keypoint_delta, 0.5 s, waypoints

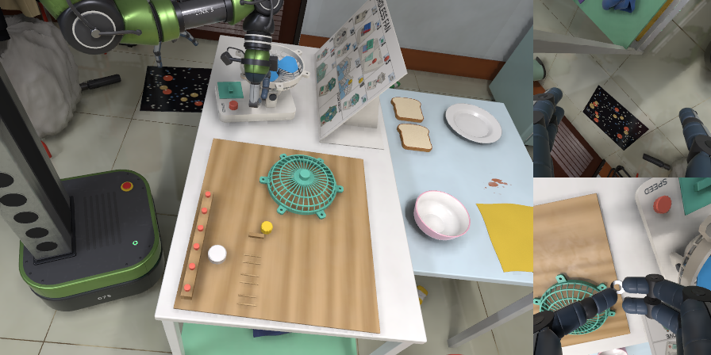R 54 629 732, 13 99 5, 17 -7 98, 4, tips 0 -13 130, 12 9 130, -12 7 130. L -227 828 1181, 32 92 22, -76 39 -52, 126, tips 0 75 145, 12 -74 147, -12 -74 147. Base. Camera 1578, 9 79 61, 99 -11 0

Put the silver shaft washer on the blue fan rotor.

R538452618485500499468503490t500504498i500496498m500500500 L500500500500500500500500500i500500500m500500500 B500500500
